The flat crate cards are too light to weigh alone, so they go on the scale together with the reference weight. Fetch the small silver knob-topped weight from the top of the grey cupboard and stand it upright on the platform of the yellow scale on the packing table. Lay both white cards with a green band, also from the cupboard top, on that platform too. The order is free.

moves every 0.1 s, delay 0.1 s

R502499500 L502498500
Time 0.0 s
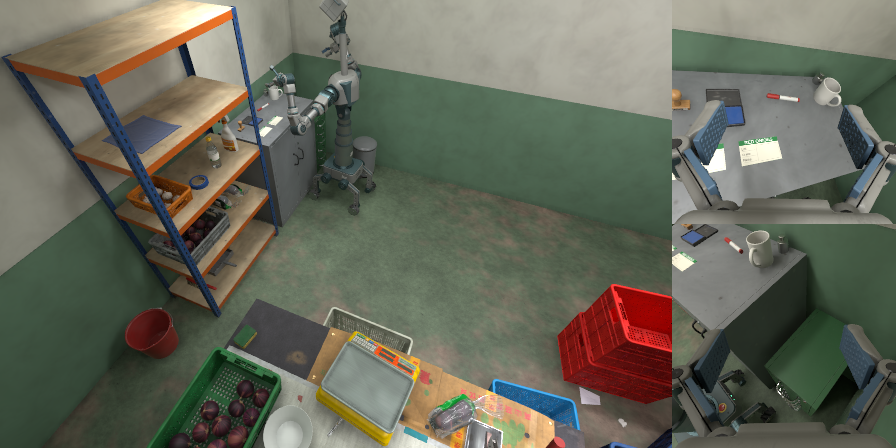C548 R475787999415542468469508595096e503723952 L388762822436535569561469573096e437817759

B499501504
B495502515
B489503530
B484505543
R503497498 B480507554
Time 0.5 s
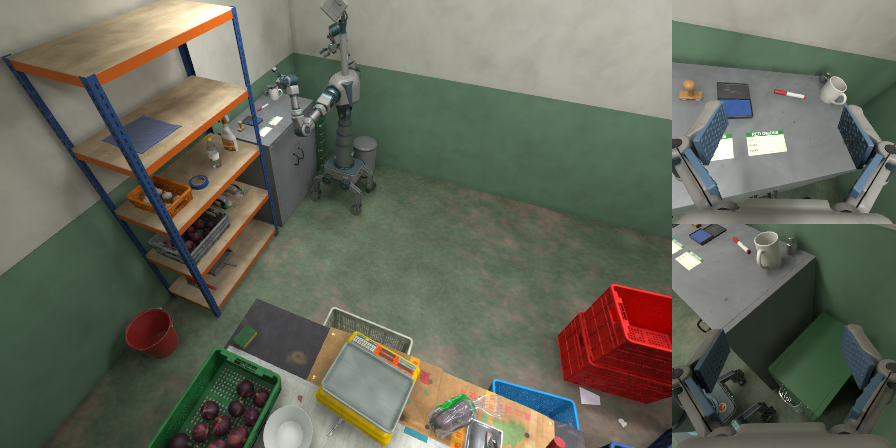C548 R469788996418542463463509592096e501723949 L394762812432535564556469576096e444817753

L502499498 B477508564
B475508569
B475507571
B475507570
B476507567
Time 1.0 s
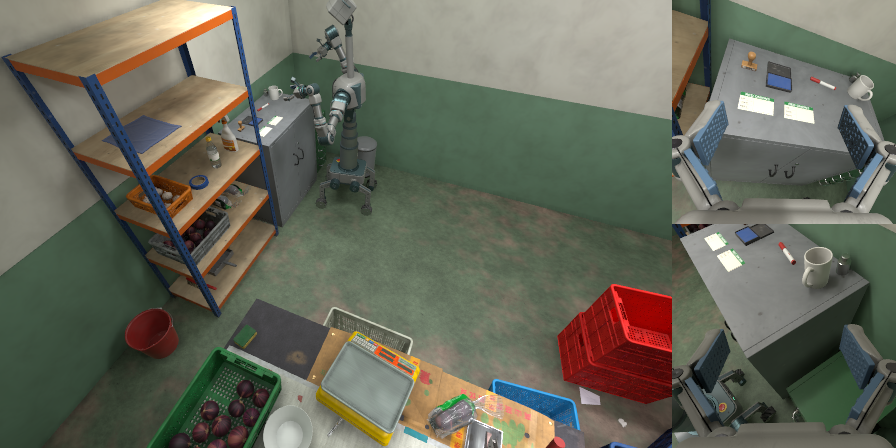C548 R451787969430543443441508580096e494723934 L424763772418535546536468588096e485817730

B479507559
B483505548
B487504536
B492503522
hold
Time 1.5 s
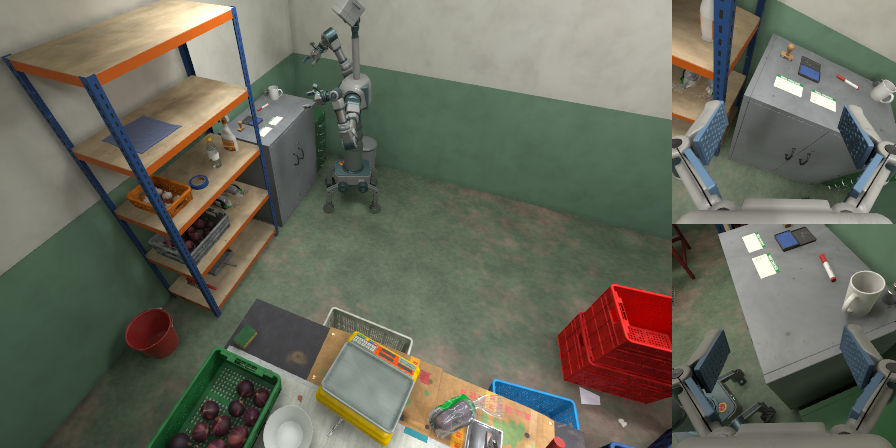C548 R442787948441543431427508568096e490724921 L453762750411535530519469593096e524817719

hold
hold
hold
hold
hold
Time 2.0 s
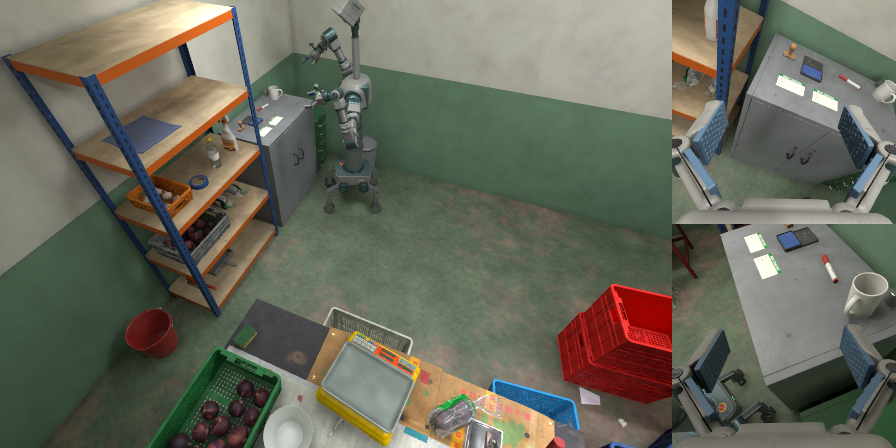C548 R442787948442542431426509567096e490724920 L453762750411535529518469593096e527817718

hold
hold
hold
hold
R495501501500502499497 L498505505
R487503500501505498493 L493513509499500500500
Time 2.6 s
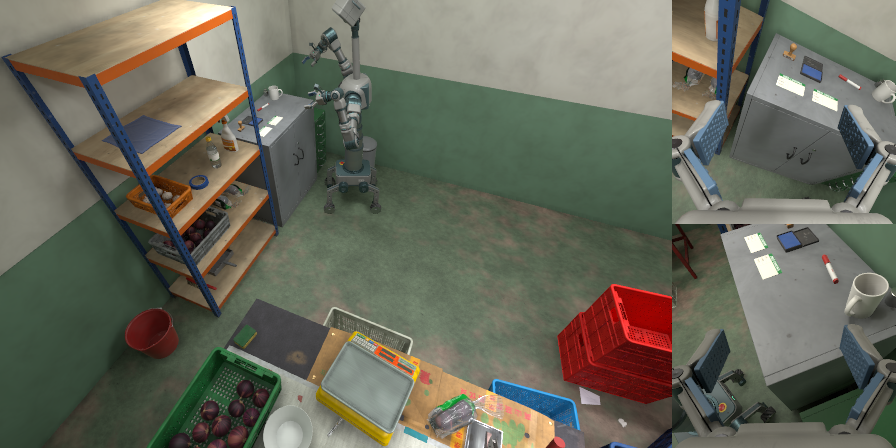C548 R442787948442542431426508567096e490723919 L453762749411535529518469593096e526817718

R475507499502509496500 L486524514499501499500
R467509499502513494496 L482534518498501499500
R462511498503515493500 L479539521498501499500
R460512498503516493497e484514472 L478541523498502499500
R459512498503517493500e485516472 L478542524498502499500
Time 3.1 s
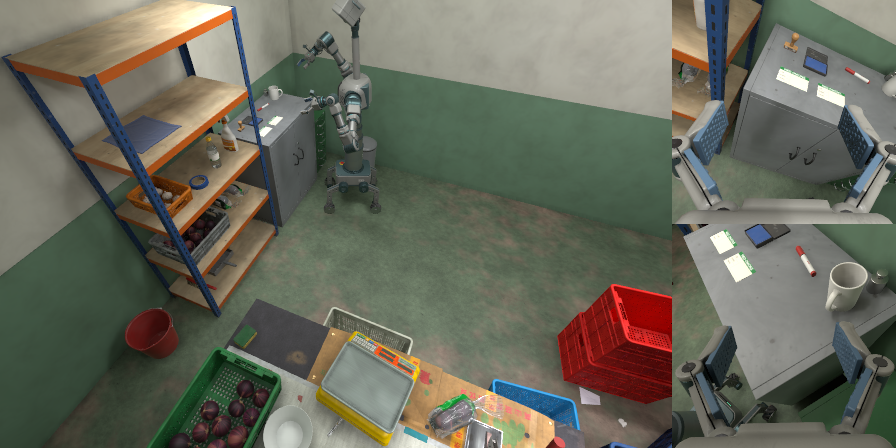C548 R427792947434551444441512580086e483728909 L445778757412537529519471594096e526827721

R459512499503516493497e485518472 L479541524498501500500
R459512499503516493500e485520473 L478541524498501499500
R459512499503517493497e486521474 L478542524498501499500
R459512499503517493500e487521477 L478542523498501499500
R460512498503517493497e491515485 L478541523498502499500
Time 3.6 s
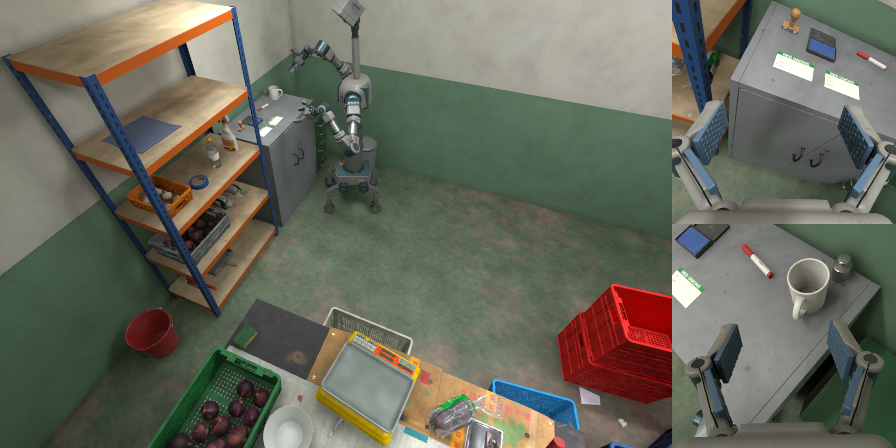C548 R406799946430562465466513593077e475738896 L433799768413540530520474594096e528836724

R460512498504517493500e494509492 L476540524498502499500
R460511499504517493497e493508498 L475538526497502499500
R460512499503516493500e489511501 L473530528496502499500e473498502
R460512500503516493496e483518501 L469522531496503498500e459504509
R461514502503515494500e478527499 L465515534495503497500e447511519
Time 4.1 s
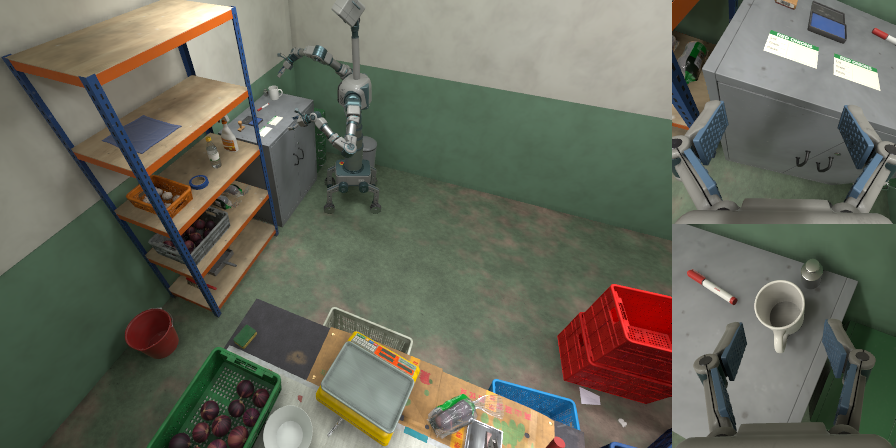C548 R381807944434575493501509600070e470744892 L418824783415544531524478595096e521837725

R463517505503513495496e474534501 L463510536494504497500e441515527
R466520509503512495500e473538507 L462507538493504497500
R468522512503511496500e473538513 L462507539493504496500
R470522513502509497500 L462507539493505496500
R474521512501507497500 L463507538493505497500
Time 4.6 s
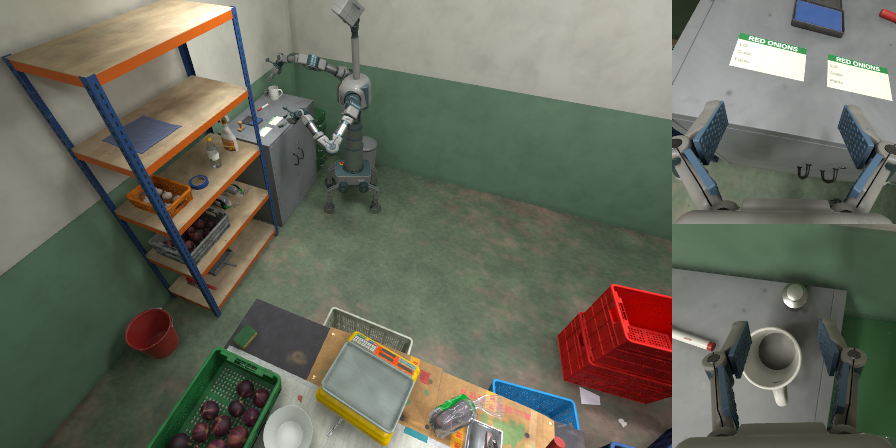C548 R360817947443582513525503597061e457761895 L397832803421553532529487595096e492843740

R480521510501505498500 L462507538493504497500
R486519508 L462507537493504497500
R491512506501501501500 L464508535494504497500
R496506503 L466511533495503497500
R500502502 L469515526496502499500
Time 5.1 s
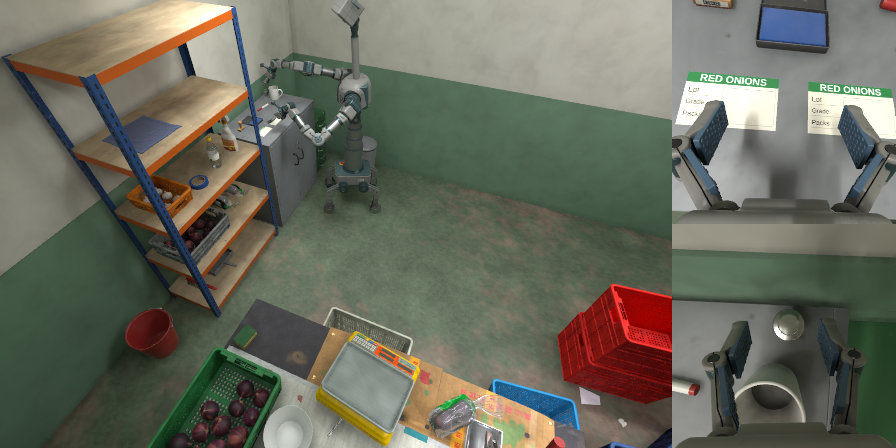C548 R349828951447583518532500595061e450775904 L376837823428562531537497593096e469841761

L474519518497501500500
R502498500 L483517510
L490512504500500500500
L496505500
hold
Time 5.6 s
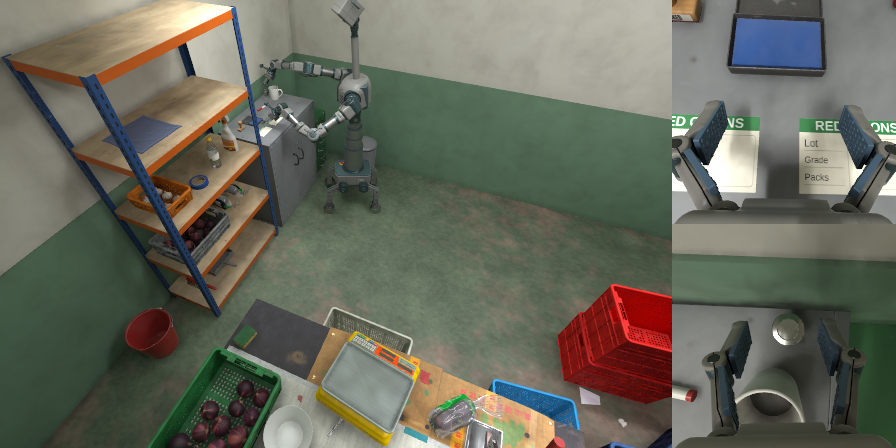C548 R349829951447583518533500595061e449776904 L363847832430564530540500592096e463840772

L501499499
hold
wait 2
R503498500 L502497500
R503497500 L502496500
hold
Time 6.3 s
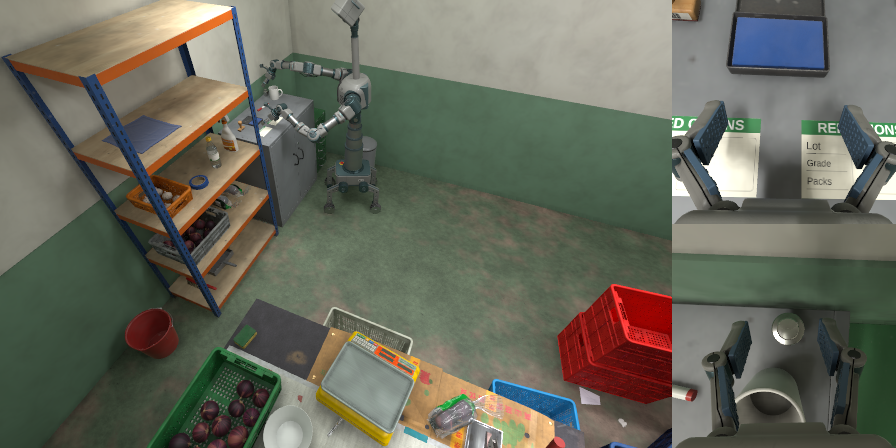C548 R349829951447583518533500595061e449776904 L363847832429564530539500592096e463840772

hold
hold
L502501500
L502504499
L502508499
L502511499
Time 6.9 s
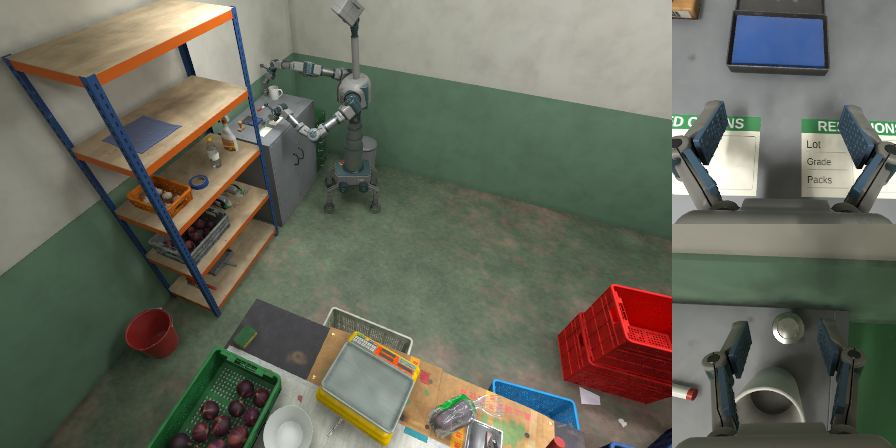C548 R349829951447583518533500595061e449776904 L363848832429564530539500592096e463841772

L502512499
L502511499
L502509499
L502506499
L502506499
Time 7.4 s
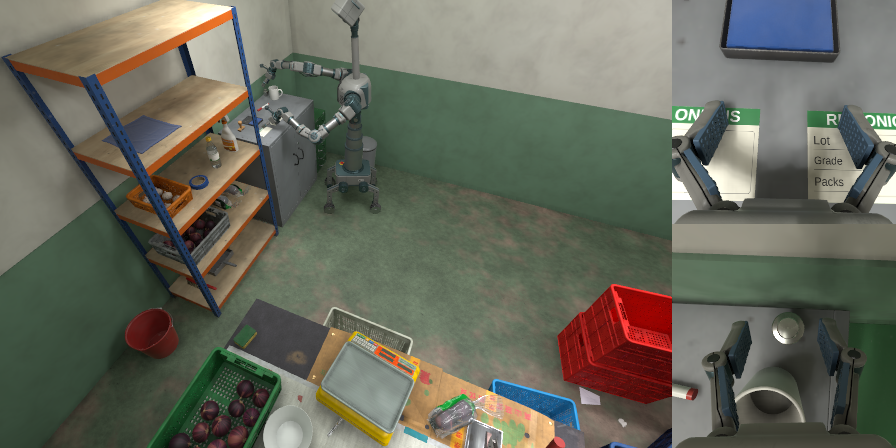C548 R349829951447583518533500595061e449776904 L364854831429564530539500592096e465844772

hold
hold
hold
L502506499499500498490
L507505497
L513504494499500499480
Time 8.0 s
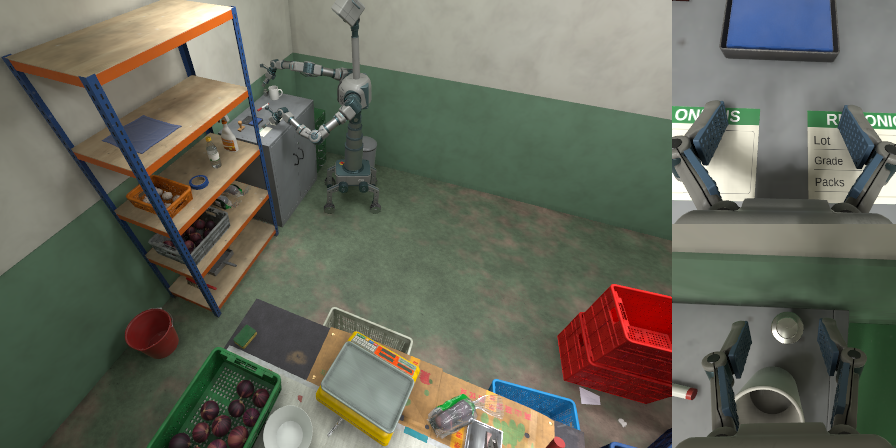C548 R349829952447583518533500595061e449776904 L364854831429563530540500592096e465844772

R502498499 L519505491
L523507488499500498489
L527506487
L528507486499500498486
L528506486
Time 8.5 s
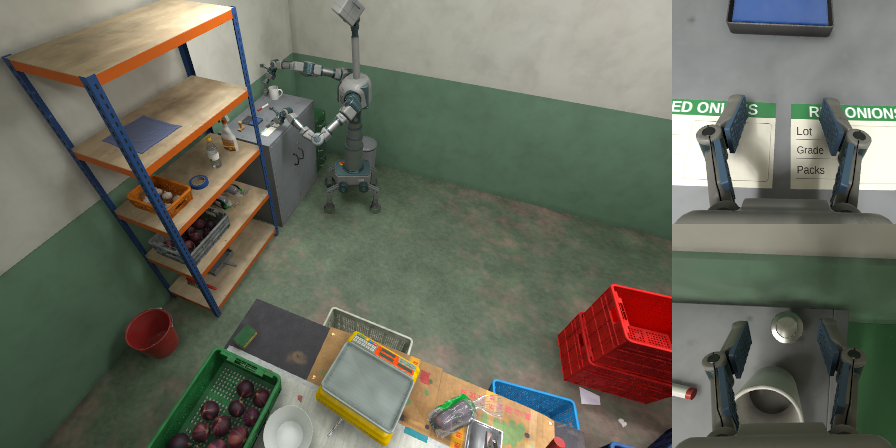C548 R349829952447583518533500595061e449776904 L374852828428563530540501592066e471846764

L528507486499500497487
L528506487
L528507488
L527506488498499498500
L524506489
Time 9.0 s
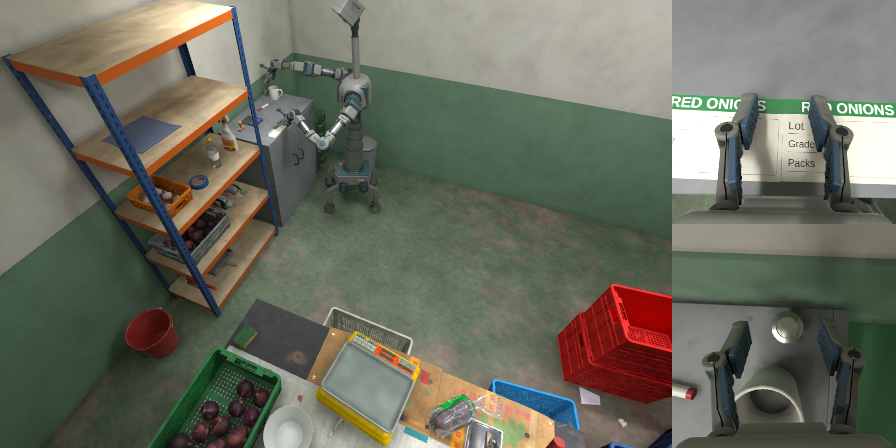C548 R349829952447583518533500595061e449776904 L388852821428562531540500592046e481848754

L518506492
L513506494
hold
L504506498
hold
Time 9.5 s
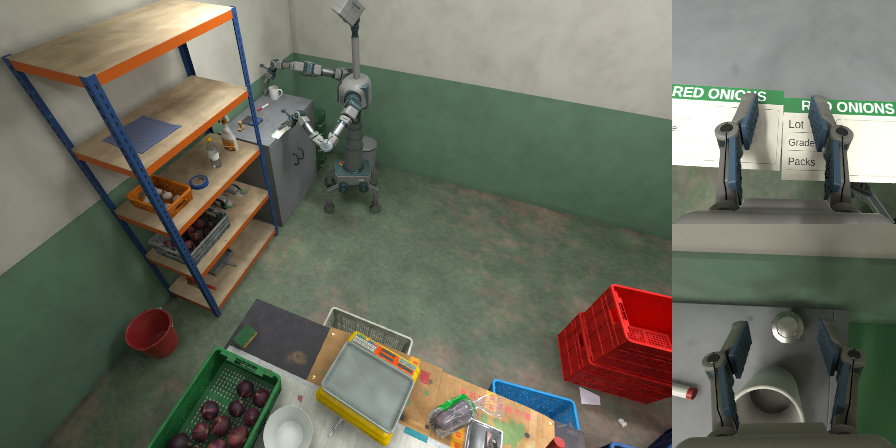C548 R349829952447583518533500595061e449776904 L396852818428562530539501592046e486848749

hold
R500503500500500500487 L504506498
R499509501500500500484 L505505498
R498515503 L504499498
R498518502 L503492499499500498500
R499516501e495511508 L503487499503499499500
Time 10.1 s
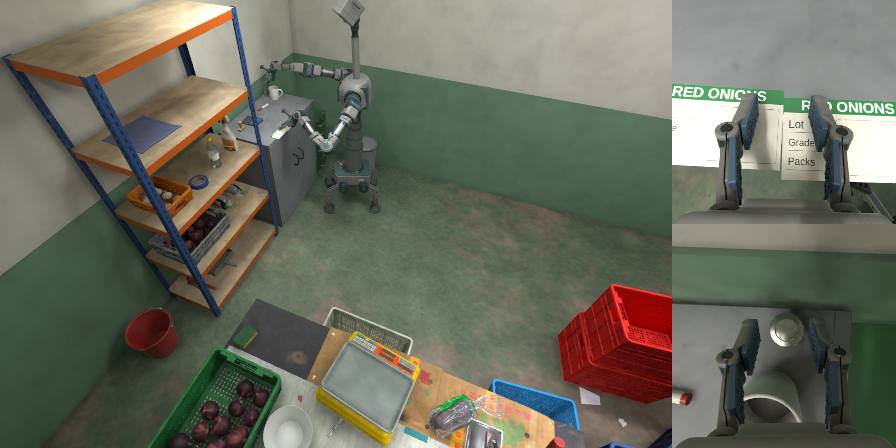C548 R348833952447583518533500595045e448779906 L397852817428563529539501592046e486848748

R500513501e497510507 L505486499507497499497
R501508501e497508507 L508489498510494499500
R502505501 L510491496513493499500
R502501501 L511494495515492500500
R502500500500500500460 L512498495516492499500
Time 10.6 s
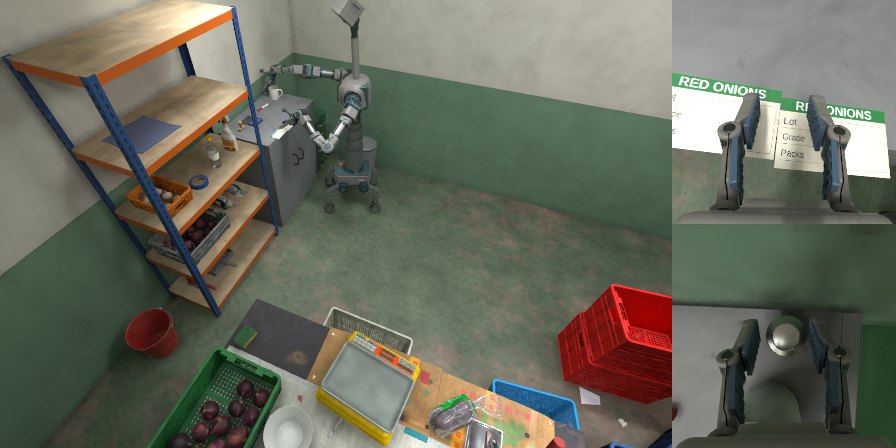C548 R347840953447583518533500595045e448782907 L399846816427560533531486594043e489849747

R502499500500500500460 L512499496516492499500
R502499500500500500460 L512499496515492500497
R502499500500500500472 L512500496515492500500
L512500495515492499496
L512499495515492499500
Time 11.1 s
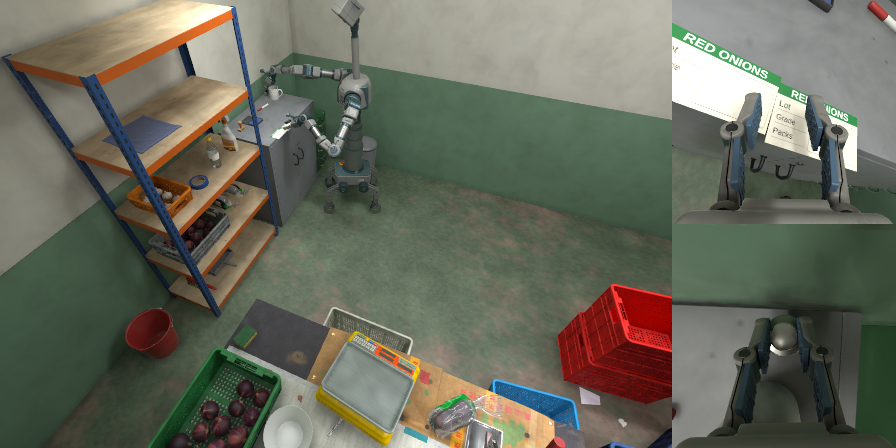C548 R347840953447583519533500594023e448782907 L406846813422550538517458589040e500856745

R502498500 L511499495515491500500
R502494500 L512500496515491500500e521514506
R502488501 L512499496515492499497e521513507
R502476501 L512499495516492499500e521515511
R505466500 L512499495515492500500
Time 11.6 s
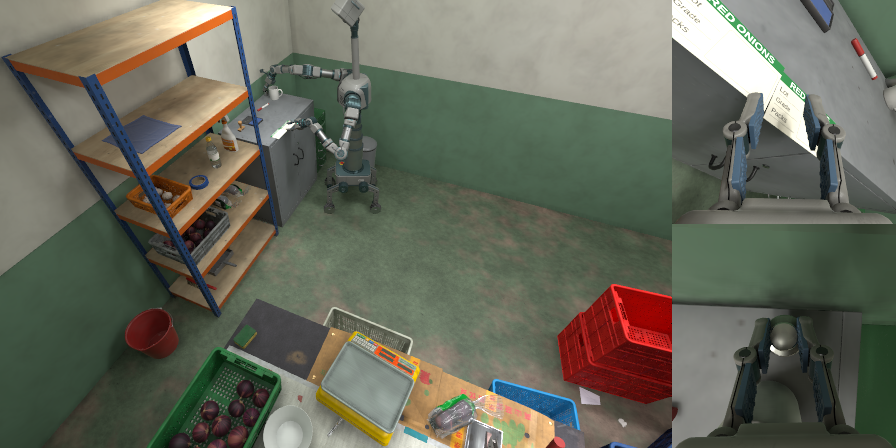C548 R347839953448583518533500595023e448781907 L412846811417540539503433575036e513863748

R507458498 L511499496512494500500
R508453498 L508499498508495500500
R509455498 L504499499504497500500
R508459499e505483504
R506468499 L501499500500500500500
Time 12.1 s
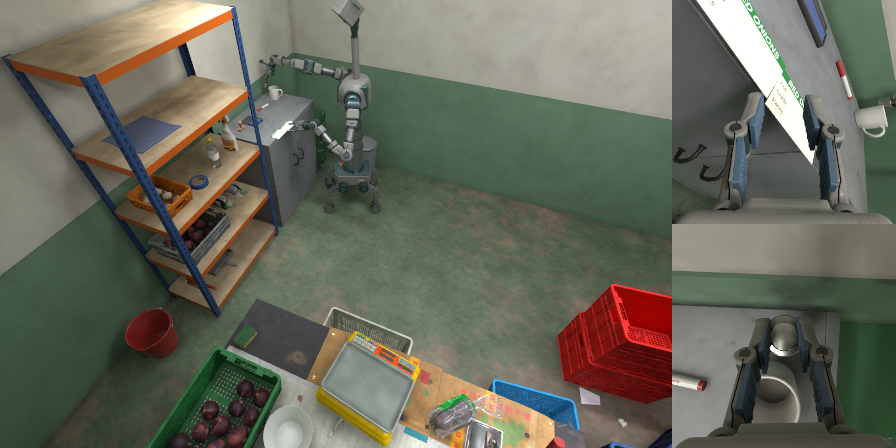C548 R350818952447583518533500595023e451772905 L416847809413533537495420560036e522869753

R505478499
R503489500
hold
hold
hold
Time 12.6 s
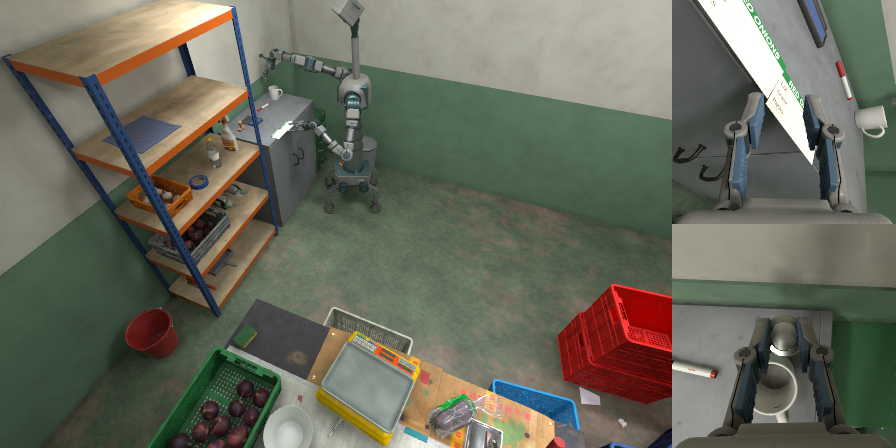C548 R351809951448583518533500595023e452767906 L416847809413533537495420560036e522869753

hold
hold
hold
L502498501
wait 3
R508496497500497501500 L501500500503499500500
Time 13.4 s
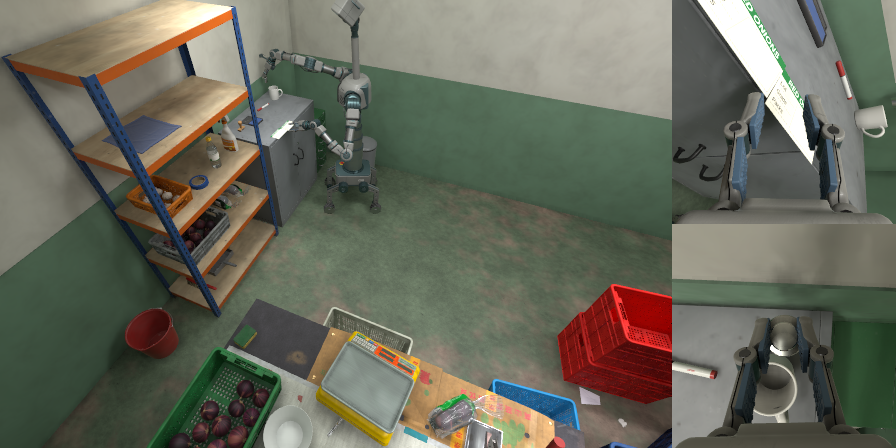C548 R351809951447583518533500595023e452767906 L416847809413533537495420560036e522869753

R514494494500494501500 L501502501507499500500
R524491489500491500500 L502504501511498501500
R531489486500488500500 L502506501514497501500
R535489483500485500500e520472484 L501507501515497501500
R537490482500484499500 L501507501516497501500
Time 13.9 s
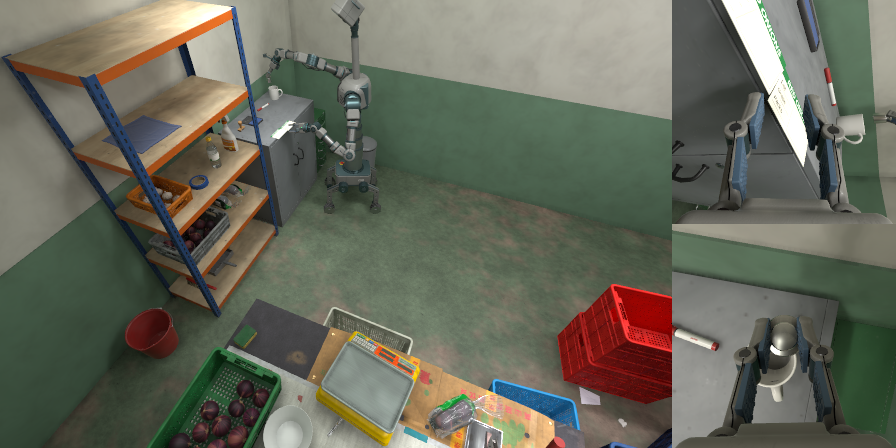C548 R361807946444582509517500599023e458759897 L416850809412526539493410544036e527873758

R537490482500484499500 L501507501517497501500e514508515
R537490483500483500500e523473494 L500507501517497501500
R538490482500483500500e524473497 L500507501516497501500
R538490482500484500500e522478496 L500507502515497501500
R536490483499484500500e520483496 L496505504512497501500
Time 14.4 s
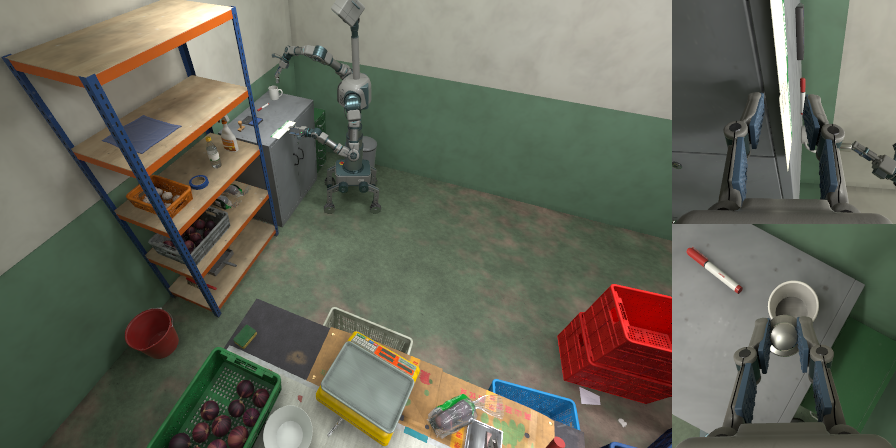C548 R379803937444583494489499599023e472743891 L415854810409513540493402516036e535878767

R532491485499485499500e517486498 L491504506508498500500
R524493489500489499500e512490499 L486502507504499500500
R516494492500493500500 L484499508
R509495496500496500500 L487498506
L491499504
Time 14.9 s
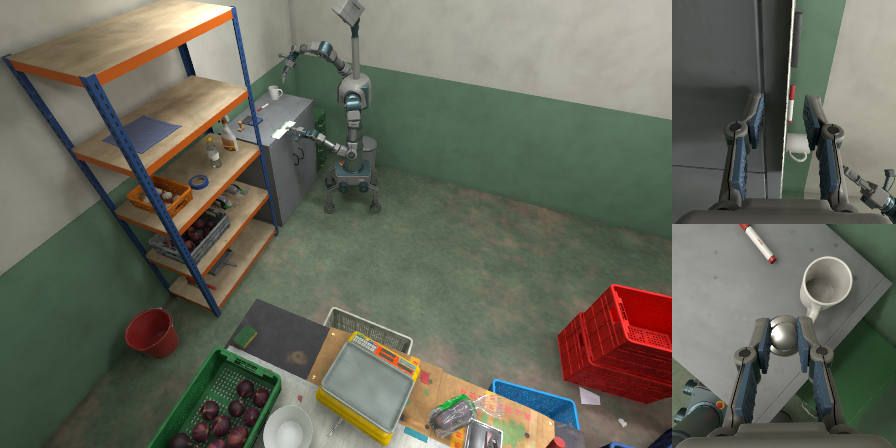C548 R394800929447583481466500594023e482736888 L408856813408507539494400503036e532881775

L496499503
hold
hold
L502498500500500500464
hold
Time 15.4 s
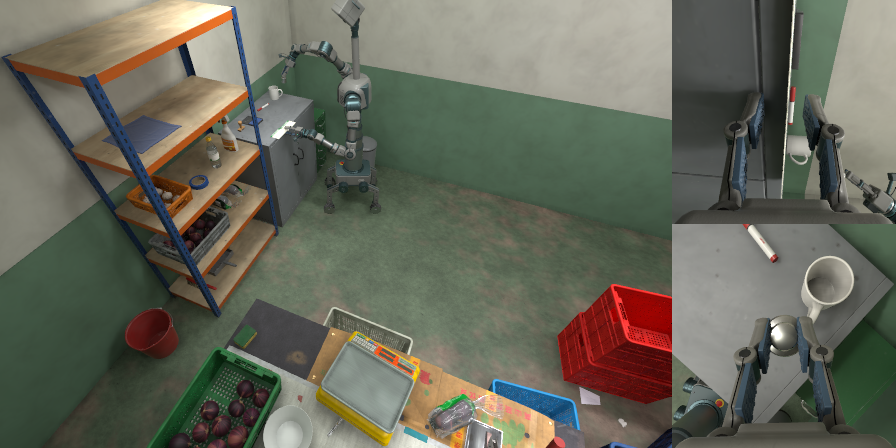C548 R394800929447583481465500594023e482735888 L406856814408507539494400503036e529881776

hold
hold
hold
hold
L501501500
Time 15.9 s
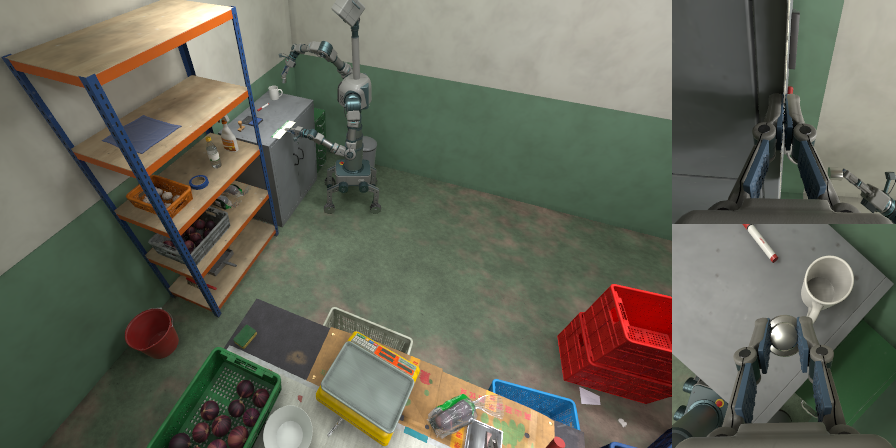C548 R394800929447583481465500594023e482735888 L406855814408506539495400502000e529881776

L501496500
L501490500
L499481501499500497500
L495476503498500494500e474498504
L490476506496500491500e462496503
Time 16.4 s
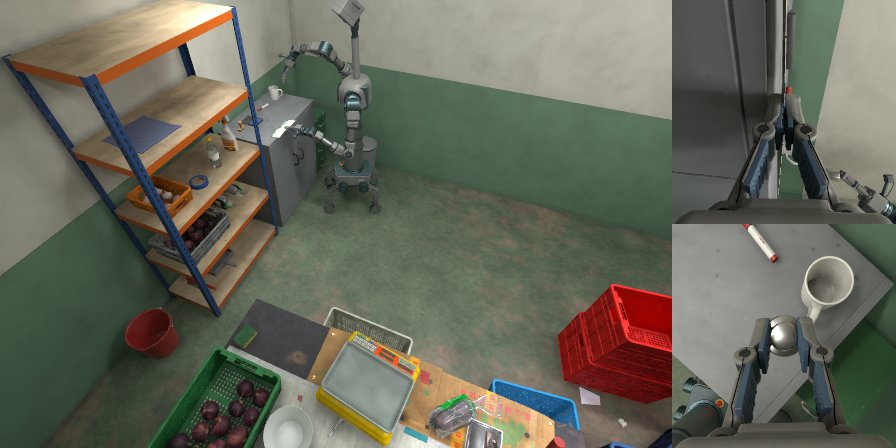C548 R394800929447583481465500594023e482736888 L406850814408510539491400504003e526882778

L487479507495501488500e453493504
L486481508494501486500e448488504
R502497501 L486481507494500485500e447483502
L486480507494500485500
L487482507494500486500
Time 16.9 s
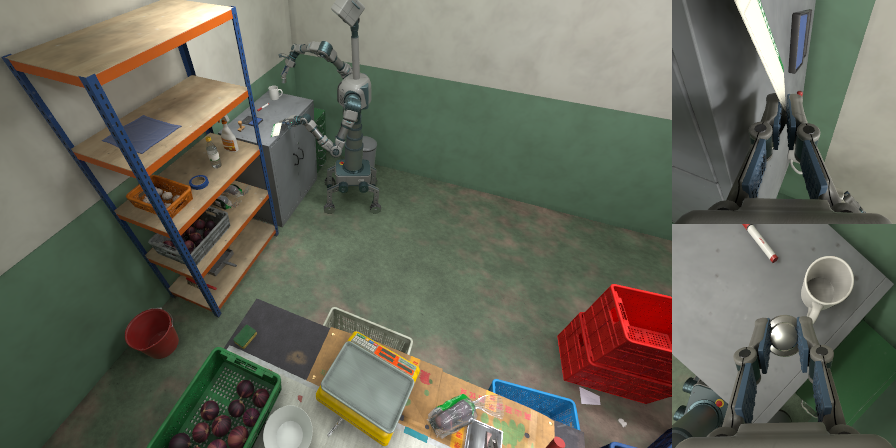C548 R394800929447583481465500594023e482735888 L398841817413533537470406512004e502877779

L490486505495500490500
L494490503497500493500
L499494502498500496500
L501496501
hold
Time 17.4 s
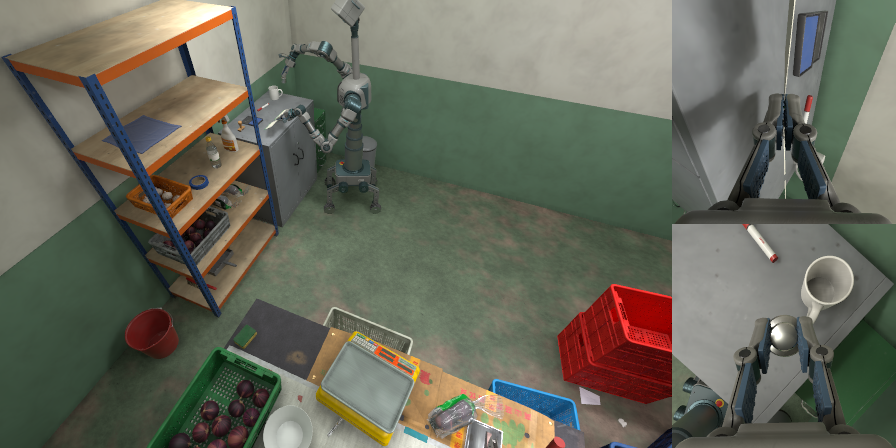C548 R394800929447583481465500594023e482735888 L393835819420550534454413519000e484868780

hold
hold
L499504501501500502500
L496511502502500505500
L493518503503500507500
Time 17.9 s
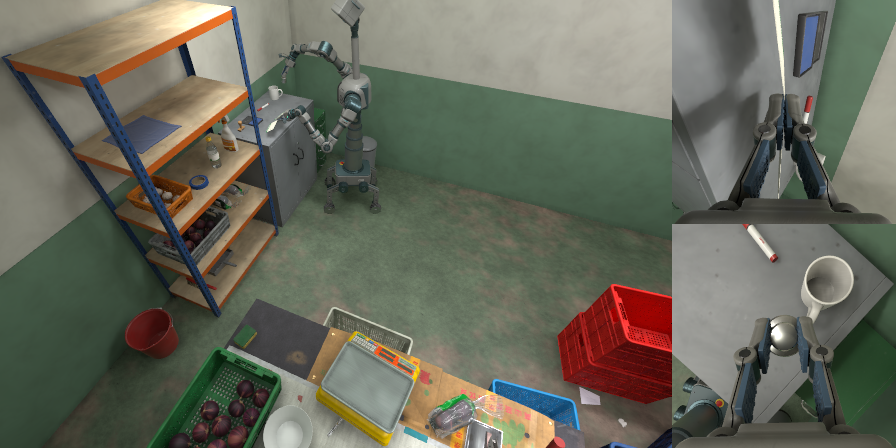C548 R394800929447583481465500594023e482735888 L392837820419548534455413519000e485868780

L491523503504500508500
L492522503503500507500
L495517502502500505500
L498511501
L500506500500500501510
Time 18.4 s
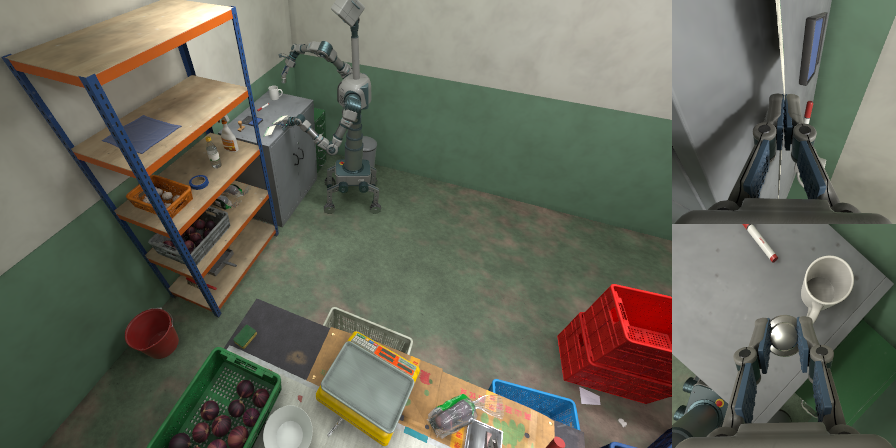C548 R394800929447583481465500594023e482735888 L388848821415537537465407514000e495875783

L501502500500500500508
hold
hold
L502497500
L505497499
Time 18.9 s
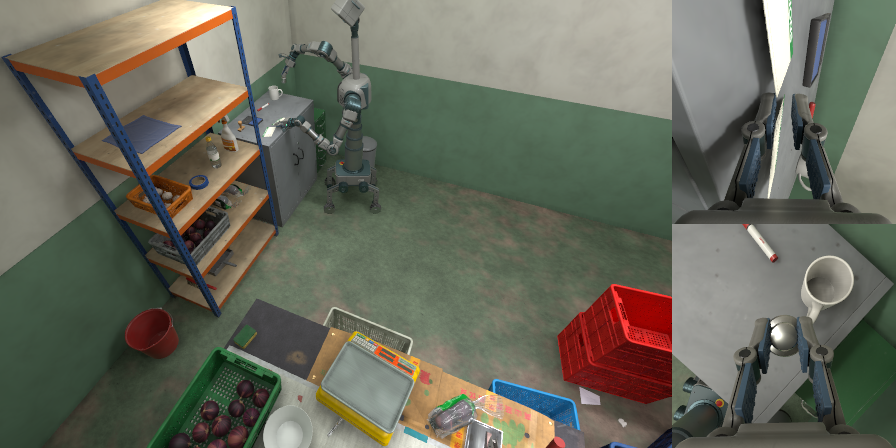C548 R394800929447583481465500594023e482735888 L387850821415537537465407514014e496875783

L508497498500500500504
L512496496499500501500
L514494495497501501511
R502497500 L511490496494504501500
L506485498490506502507
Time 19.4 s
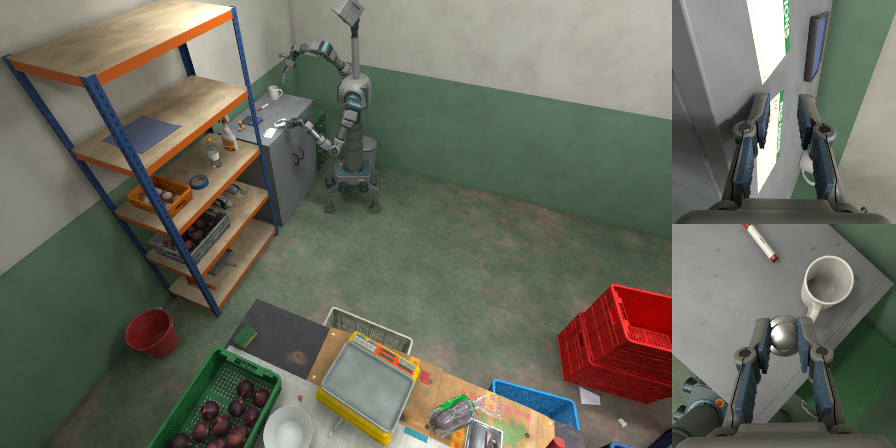C548 R394800929447583481465500594023e482735888 L393848819415538537466407518025e499876781

L502481500487508503500
L500481501485509504508
L498484502484510504500
L496488503484510503508
L495492503485509503500
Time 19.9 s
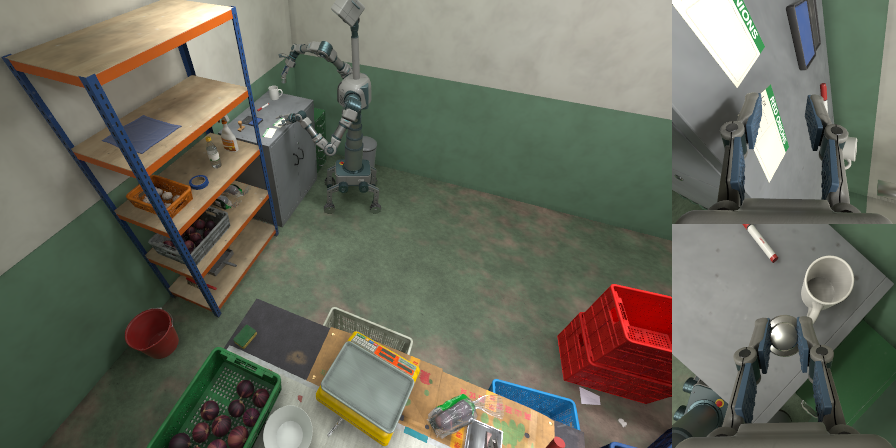C548 R394800929447583481465500594023e482735888 L392840819418542539476413543040e492869771

L494495504485509504508
L493497504485510504500
L493497504485510504508
L493497504485509504500
L494496504485509503508
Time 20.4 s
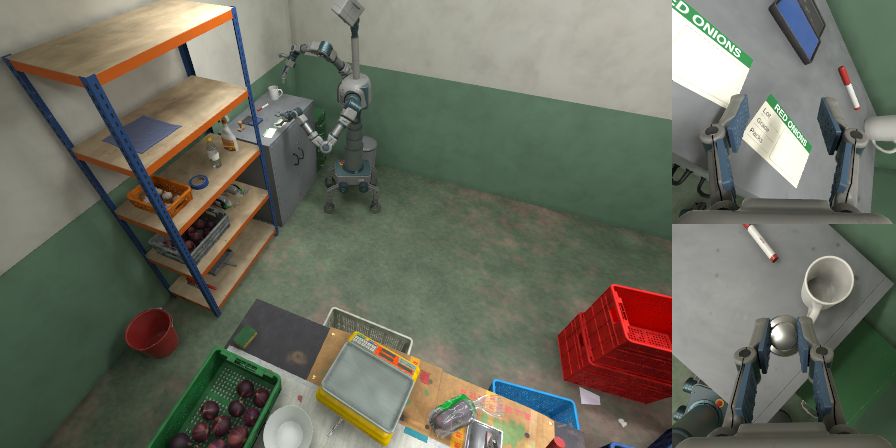C548 R394800929447583481465500594023e482735888 L388839821422549540492429570063e484860765

L493496504484509503500
L493497504484509504507
L494500505485510504500
L494502504485510504507
L494505504485509504500
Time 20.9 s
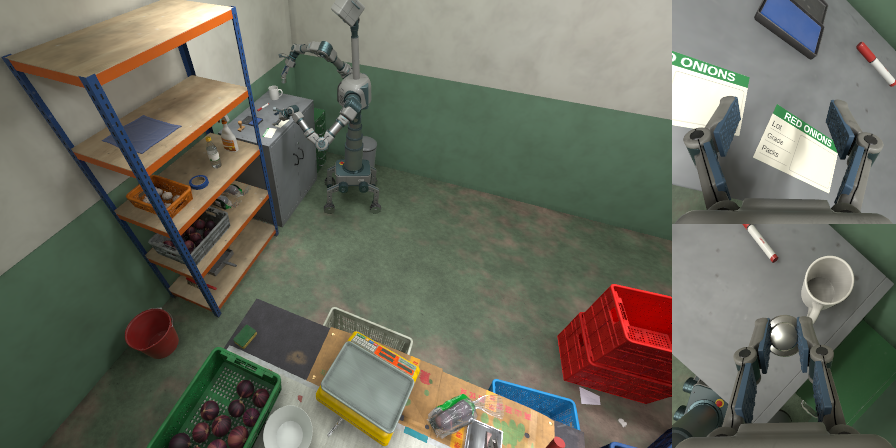C548 R394800929447583481465500594023e482735888 L383839823426556538512456589080e477852762

L495507504485509503507
L495507503485509503500
L494508503485509504505
L494508503485509504500
L495507503486508503500
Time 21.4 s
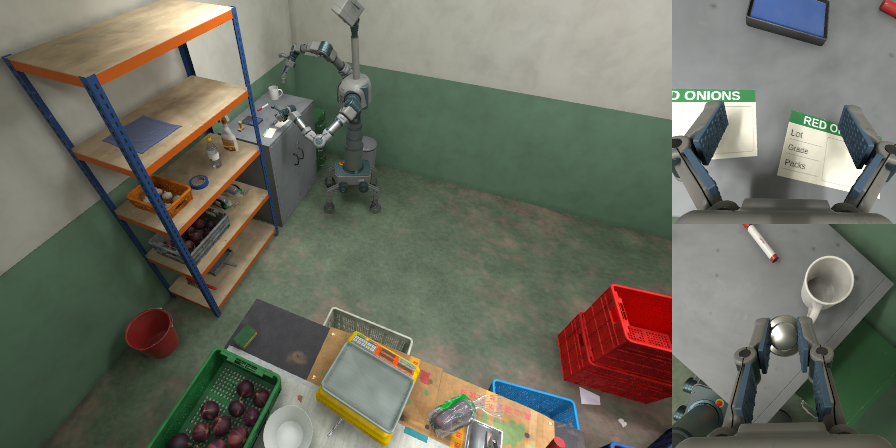C548 R394800929447583481465500594023e482735888 L379844825429562533530484594096e473847761

L496505503489507503500
L498503503492505502500
hold
hold
hold
